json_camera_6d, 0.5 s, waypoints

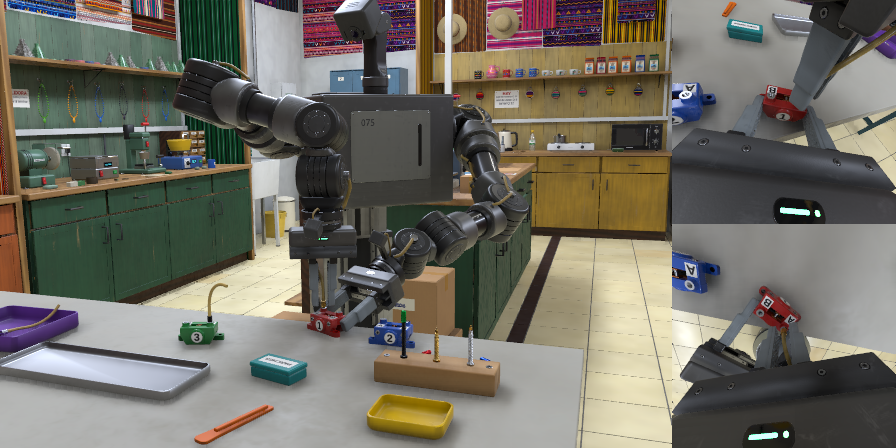R -22 126 1131, 1 99 15, -100 2 -8, 16. L -2 160 1128, -67 50 -55, -68 -10 73, 54. Camera 347, -2 -99 -15
{"right": {"position": [-0.022, 0.126, 1.131], "rotation": [0.083, 0.150, -0.985, -0.996, 0.024, -0.081], "gripper": 0.016}, "left": {"position": [-0.002, 0.160, 1.128], "rotation": [-0.313, -0.858, -0.407, -0.675, -0.101, 0.731], "gripper": 0.054}}

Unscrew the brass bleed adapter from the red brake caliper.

{"right": {"position": [-0.022, 0.126, 1.131], "rotation": [-0.875, 0.093, -0.475, -0.484, -0.130, 0.865], "gripper": 0.016}, "left": {"position": [-0.002, 0.161, 1.127], "rotation": [-0.313, -0.858, -0.407, -0.676, -0.100, 0.730], "gripper": 0.044}}
